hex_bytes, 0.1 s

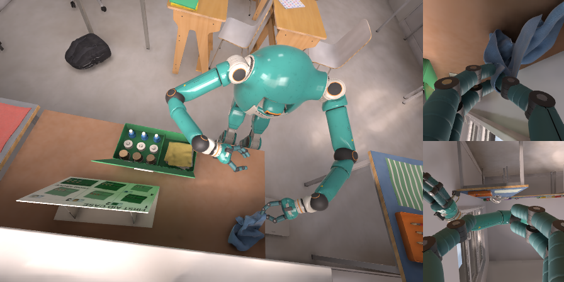R 305 799 302, 93 35 -14, 15 -1 99, 42, tips 0 -30 145, 12 29 146, -12 29 146. L 419 897 88, -71 69 -14, 25 5 -97, 0, tips 0 7 147, 12 -6 148, -12 -4 148. Base. Camera 1028, 17 89 43, 98 -18 0

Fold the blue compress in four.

800800800800800800AB28008008008008008008008008007BB7EC7927EC869893FFF800800800800800800800800800800800800
